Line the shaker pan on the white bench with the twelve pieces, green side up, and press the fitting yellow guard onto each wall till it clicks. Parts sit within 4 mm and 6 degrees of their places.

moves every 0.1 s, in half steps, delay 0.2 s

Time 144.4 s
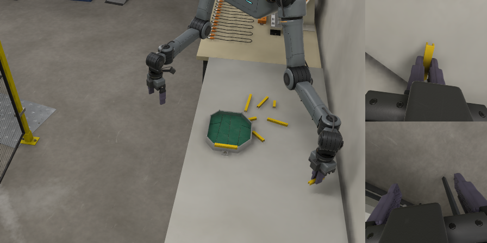C540 R470810657500600500443500582094e524750730 L635807520500600500456500590012e621743609

B518456491
B520450491
B522445490
B524441489
B525439488
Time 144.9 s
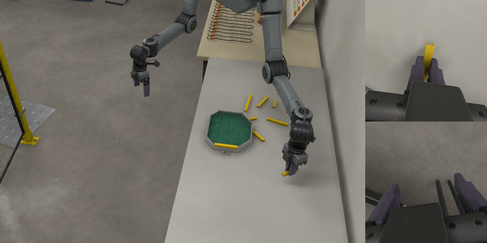C540 R447810675500600500446500584094e502750748 L607807533500600500459500591012e595743623

B525439488
B524439488
B524441488
B523443489
B522447490
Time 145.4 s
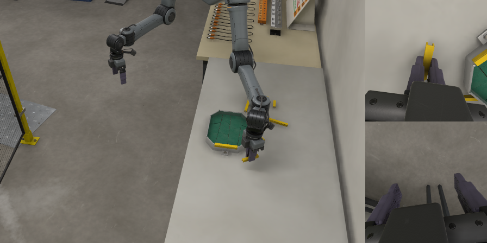C540 R415809703500600500450500587094e473750772 L568807553500600500463500593012e560743643

B519452491
B517459492
B514466493
B511474494
B507482496
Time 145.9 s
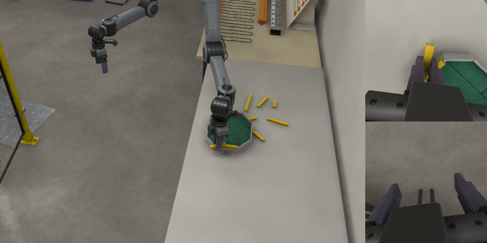C540 R391809726500600500453500588094e453750791 L538807571500600500466500594012e535743660

B504490498
hold
hold
hold
hold
